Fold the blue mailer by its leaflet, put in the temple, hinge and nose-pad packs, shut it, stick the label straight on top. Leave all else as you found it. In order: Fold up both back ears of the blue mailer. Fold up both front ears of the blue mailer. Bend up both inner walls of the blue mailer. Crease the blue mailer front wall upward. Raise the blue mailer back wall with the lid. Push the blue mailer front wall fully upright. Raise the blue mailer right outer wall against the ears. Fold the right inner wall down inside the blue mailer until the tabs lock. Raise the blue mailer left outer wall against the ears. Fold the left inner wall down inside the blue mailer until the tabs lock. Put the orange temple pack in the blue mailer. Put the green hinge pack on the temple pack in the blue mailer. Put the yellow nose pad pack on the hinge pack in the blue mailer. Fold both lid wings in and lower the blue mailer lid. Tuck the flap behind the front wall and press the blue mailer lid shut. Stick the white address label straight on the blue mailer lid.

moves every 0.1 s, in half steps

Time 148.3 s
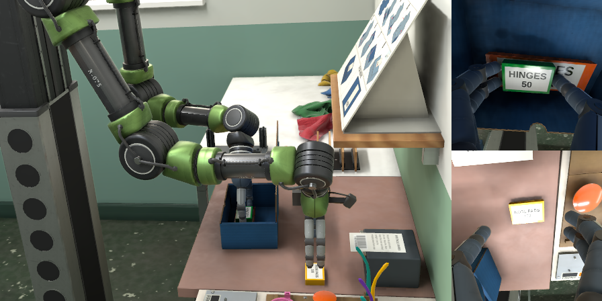C523 R538675523500600500487500401100t500441645i512558647m488558647e453616532 L501687587500600500490500400069t500544645i512458646m488457646e432625654

L500488502
L500478500m500499500
L498468500m500501500
L498458500
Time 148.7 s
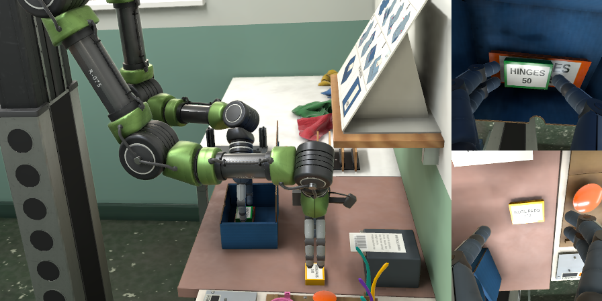C523 R538675523500600500487500401100t500441645i512558647m488558647e453616532 L501683587500600500490500400070t500544645i512457646m488457646e431625654

L498446502
L497436504
L499432510
L500436514
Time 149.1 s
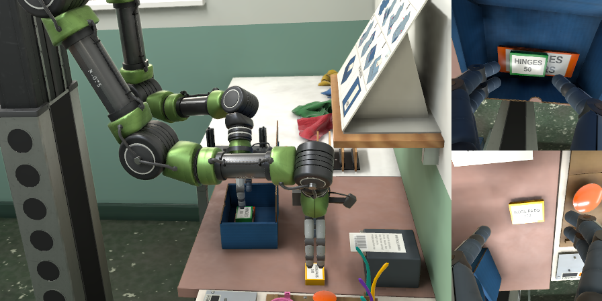C523 R538675523500600500487500401100t500441645i512558647m488558647e453616532 L501673588500600500490500400070t500544645i512457646m488457646e431625654

L500454514
hold
hold
hold
hold
